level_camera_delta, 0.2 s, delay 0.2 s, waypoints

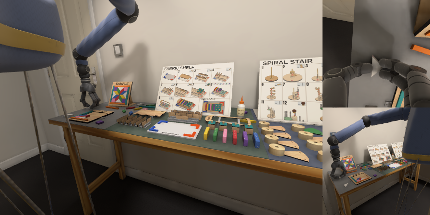R -519 241 1000, 1 100 1, 94 0 -34, 13, tips 0 -19 159, 15 16 160, -15 17 160. Camera 254, -1 26 97, 100 5 0

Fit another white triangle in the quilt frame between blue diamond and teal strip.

R516473440500500500487t500502498i500497499m500498499
